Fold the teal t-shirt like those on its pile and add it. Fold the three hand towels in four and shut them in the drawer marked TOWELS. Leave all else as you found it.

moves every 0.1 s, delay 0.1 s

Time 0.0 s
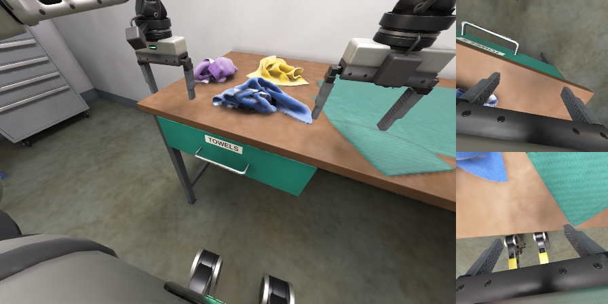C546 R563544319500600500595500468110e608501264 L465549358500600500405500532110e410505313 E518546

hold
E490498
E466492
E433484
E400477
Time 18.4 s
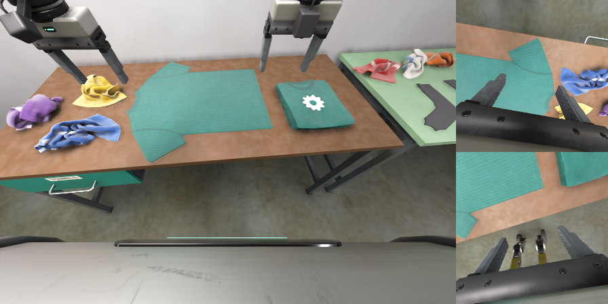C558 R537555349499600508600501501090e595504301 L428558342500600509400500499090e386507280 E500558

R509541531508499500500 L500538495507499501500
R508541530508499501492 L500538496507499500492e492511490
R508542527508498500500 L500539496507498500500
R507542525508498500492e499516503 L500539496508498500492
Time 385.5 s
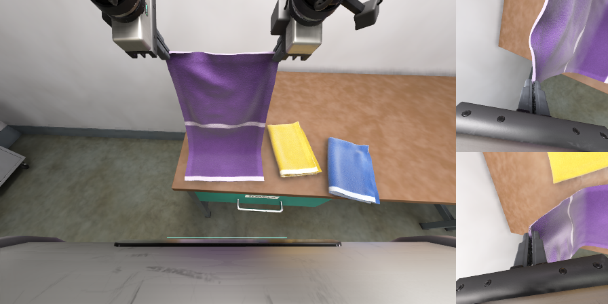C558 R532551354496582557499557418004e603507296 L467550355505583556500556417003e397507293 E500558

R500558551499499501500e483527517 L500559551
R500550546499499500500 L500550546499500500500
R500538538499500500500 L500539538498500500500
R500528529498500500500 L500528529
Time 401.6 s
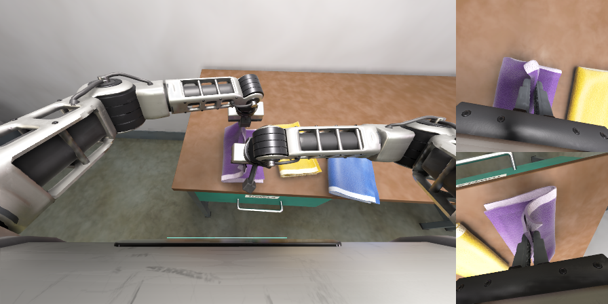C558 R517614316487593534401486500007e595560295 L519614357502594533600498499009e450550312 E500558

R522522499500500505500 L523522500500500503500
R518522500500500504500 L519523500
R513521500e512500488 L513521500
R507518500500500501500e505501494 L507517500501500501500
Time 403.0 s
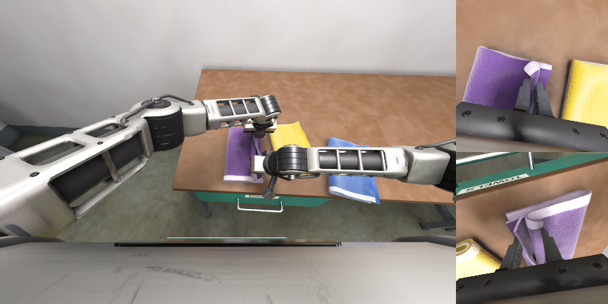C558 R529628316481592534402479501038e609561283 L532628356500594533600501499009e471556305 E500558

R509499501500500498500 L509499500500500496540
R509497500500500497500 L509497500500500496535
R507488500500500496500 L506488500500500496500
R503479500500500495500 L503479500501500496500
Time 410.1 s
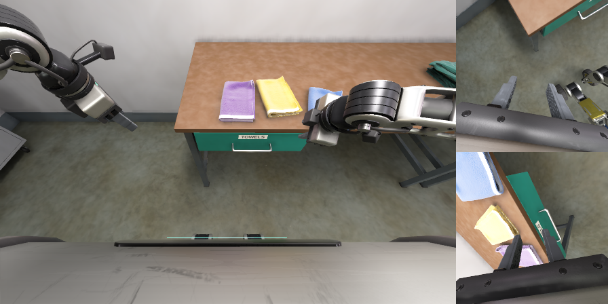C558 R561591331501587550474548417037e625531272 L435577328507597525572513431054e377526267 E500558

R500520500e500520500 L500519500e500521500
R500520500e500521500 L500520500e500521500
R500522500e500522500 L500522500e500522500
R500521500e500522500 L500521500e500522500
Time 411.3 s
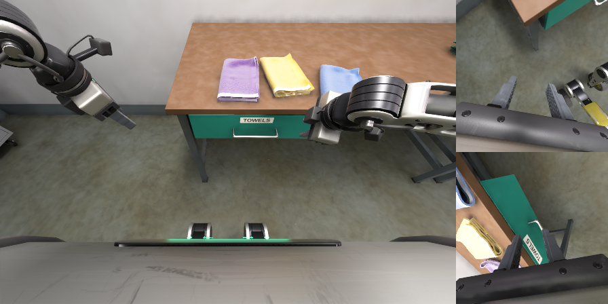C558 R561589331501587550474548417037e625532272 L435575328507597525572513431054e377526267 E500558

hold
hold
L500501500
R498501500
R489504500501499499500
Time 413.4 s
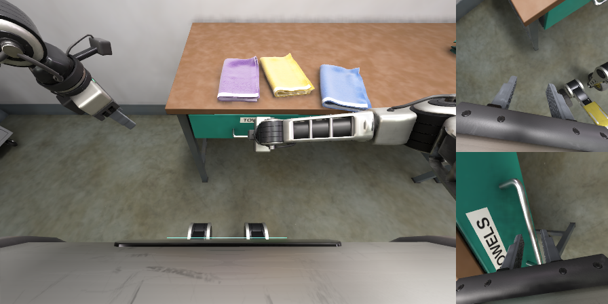C558 R531623349501582557499557418031e596551299 L435575328507597525572513431054e377527267 E500558

R501512508
R500506504
hold
hold
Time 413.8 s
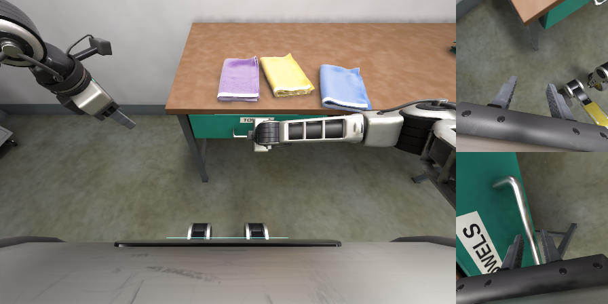C558 R531627352501582557499557418031e594553299 L435575328507597525572513431054e377527267 E500558

R500499500500500500485
hold
R500499501
R500499501500500500484
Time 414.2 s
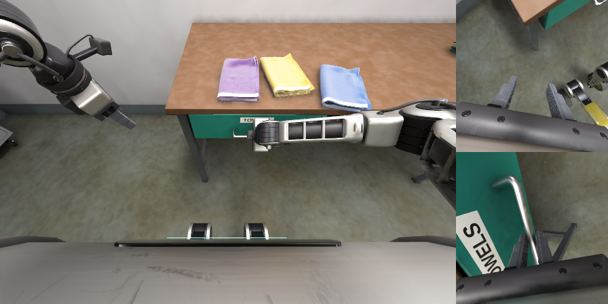C558 R531627352501582557499557418016e594553299 L435575328507597525572513431054e377527267 E500558

hold
R500500499
R500500495
R500500489
R500500481
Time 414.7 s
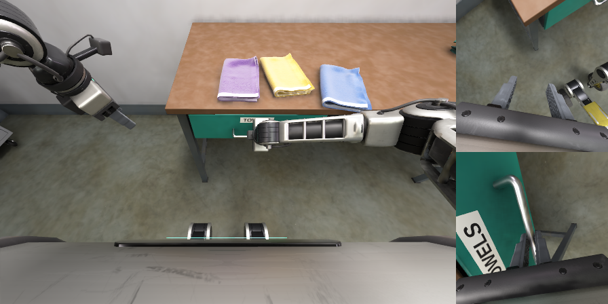C558 R531627352501582557499557418012e594553299 L435575328507597525572513431054e377527267 E500558

R500500474
R500500471
R500500471497500500500e506499497
R500500471495500500500
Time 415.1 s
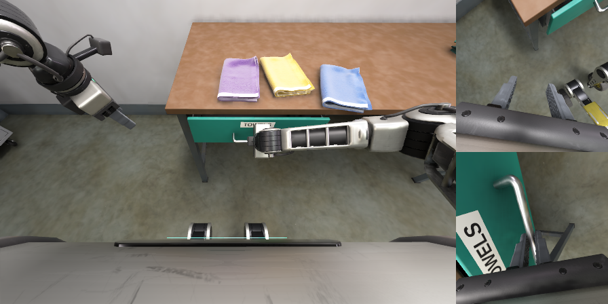C558 R531627345501581558499558419012e596554297 L435575328507597525572512431054e377527267 E500558

R500501471493500500500
R500501470493500500500
R500501469493500500500
R500501469492500500500
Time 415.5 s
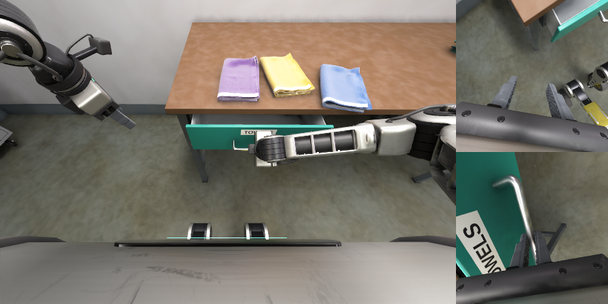C558 R531627335501585553499553415012e598554296 L435575328507597525572513431054e377527267 E500558

R500501469492500500500
R500501469492501500500
R501501469493500500500
R501501471493500500500
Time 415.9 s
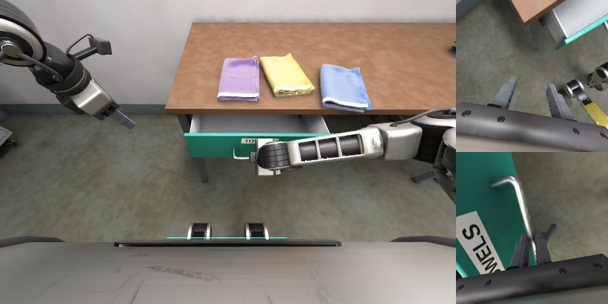C558 R531627325501589546499546411012e599555295 L435575328507597525572513431054e377527267 E500558

R501501474493500500500
R501501479494500500500
R501501483
R501501487
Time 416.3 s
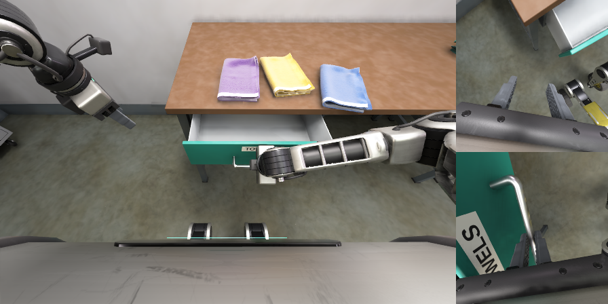C558 R531627317501591540499540409012e600555294 L435575328507597525572513431054e377527267 E500558

R501501491497500500500
hold
hold
R501502489
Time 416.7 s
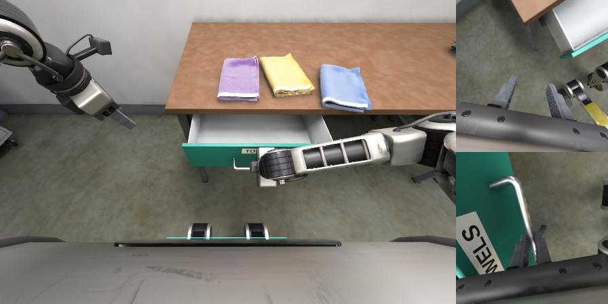C558 R531627315501592539499539408012e600556294 L435575328507597525572513431054e377527267 E500558

R501502484
R501502478e501503498
R501502474e500503498
R501502472498501500500
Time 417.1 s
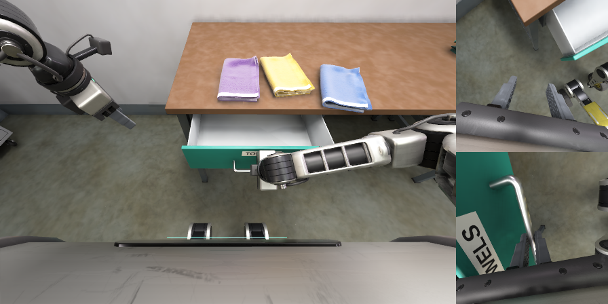C558 R531627312500592540499540408012e600556294 L435575328507597525572513431054e377527267 E500558

R501502472
R501503473
R501503473
R501503472498501500500
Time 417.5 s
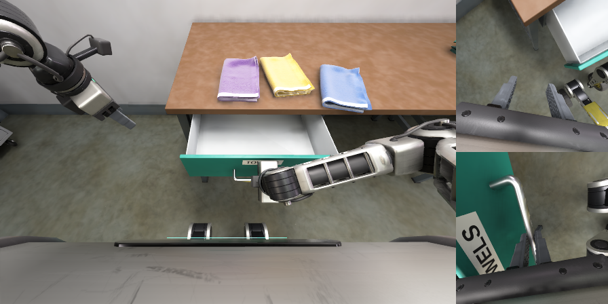C558 R531627304500592540499540408012e600559292 L435575328507597525572513431054e377527267 E500558

R501503472
R501503474
R501503477
R501504480e498505499
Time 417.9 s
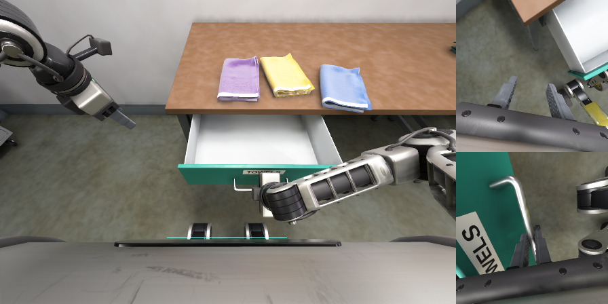C558 R531627295501591541499541409012e599562291 L435575328507597525572513431054e377527267 E500558

R502504483e497500503
Re498499502
hold
hold
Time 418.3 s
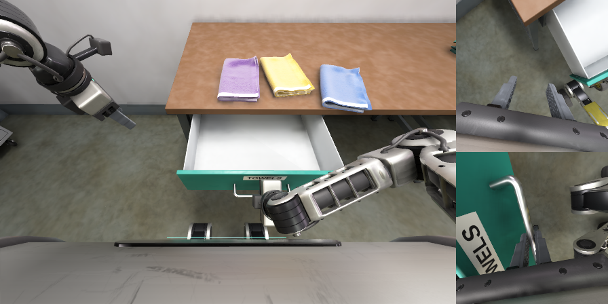C558 R531627291501591541499541409012e598563292 L435575328507597525572513431054e377527267 E500558

hold
R502505494498500500510
R502506494498500500518
R501503499499501501500
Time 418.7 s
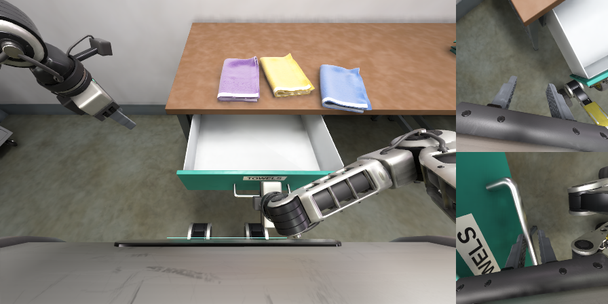C558 R531628290501592540499540408030e597563291 L435575328507597525572513431054e377527267 E500558

R500499500498501501500
R495492498496500500500
R489484497494500500500
R484475498491500500500
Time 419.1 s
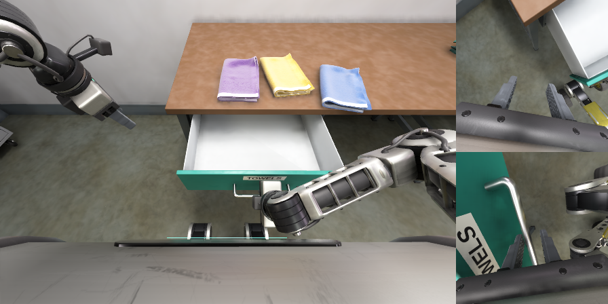C558 R530626289500593536499536407030e598563292 L435575328507597525572513431054e377527267 E500558

R483469498489500500505
R483465501488500500500
R484463504489500500500
R487464507490500500500
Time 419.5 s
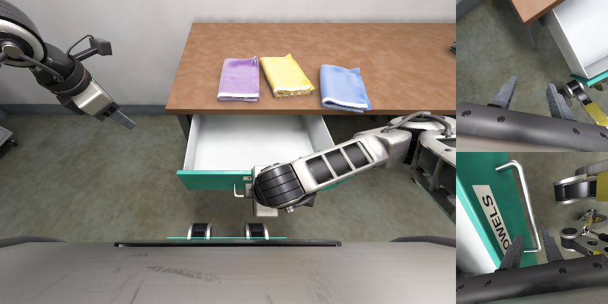C558 R523613289500598521498521402035e593559298 L435575328507597525572513431054e377527267 E500558

R490467510492500500505
R492468517
R493469523499500500503
R494470529
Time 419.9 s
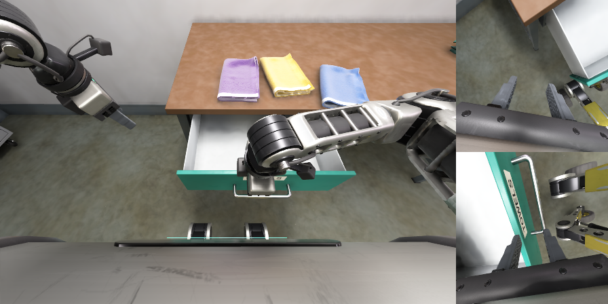C558 R518598295500599512498512401043e589551303 L435575328507597525572513431054e377527267 E500558

R495471533500500500503
R496474536
R496478537
R496483538
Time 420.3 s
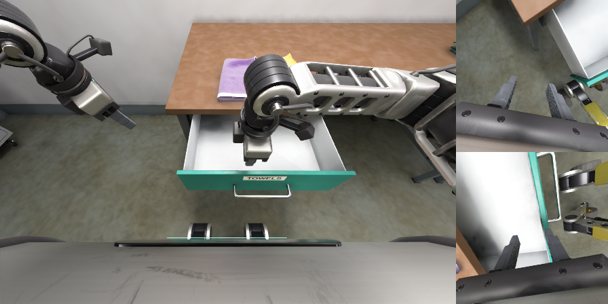C558 R517586309500599512498512401046e588543306 L435575328507597525572513431054e377527267 E500558

R497488538
R498493539501500500500
R498496540502501500503
R498497542503501500500
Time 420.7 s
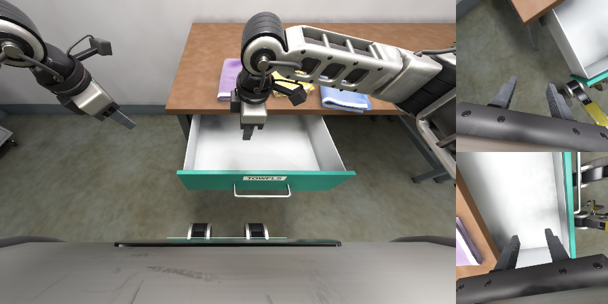C558 R515582326500599512498512401046e586538308 L435575328507597525572513431054e377527267 E500558

R498497543503501500500
R498497544503501500500
R498498544503501500500
R499499544503501500500
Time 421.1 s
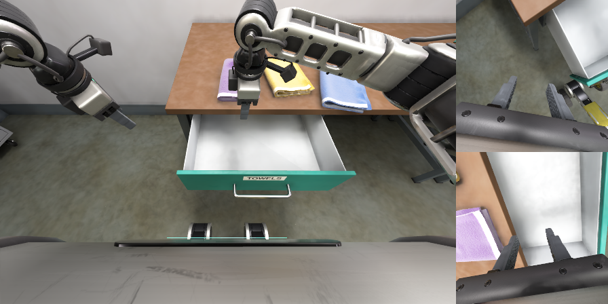C558 R515580344500599516497516401049e582536310 L435575328507597525572513431054e377527267 E500558

R499499542503501500500
R499499538503501500500
R500500535503501500500
R500508529
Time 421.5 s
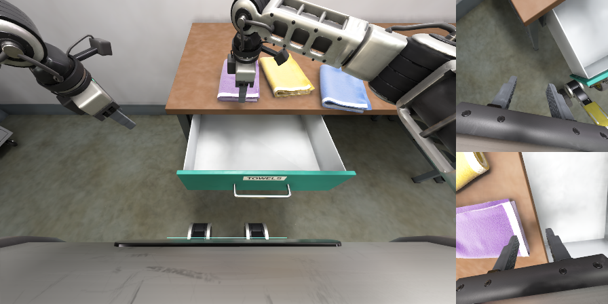C558 R515580362501598519495519402049e575534312 L435575328507597525572513431054e377527267 E500558

R500516522
R500519515
R500517510
R500510505
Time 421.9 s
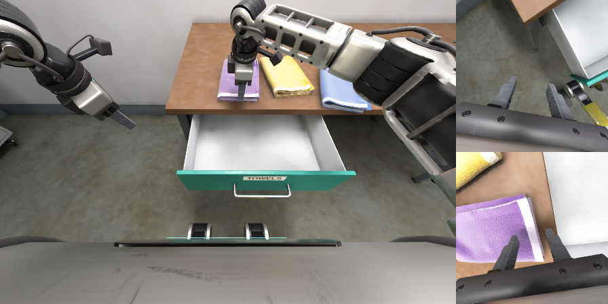C558 R515586370501598520495520402049e570535313 L435575328507597525572513431054e377527267 E500558

hold
R500500500
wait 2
R500501500
R500502500
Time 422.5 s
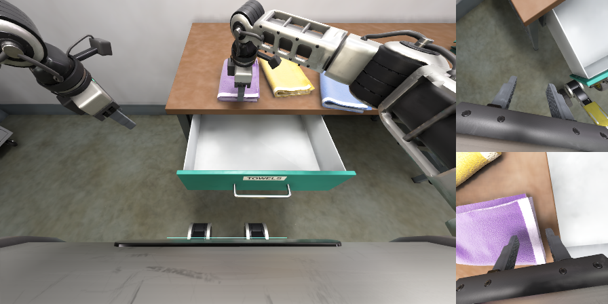C558 R515588371501598520495520402049e569537313 L435575328507597525572513431054e377527267 E500558

hold
R500501500
R500502500
R500503500
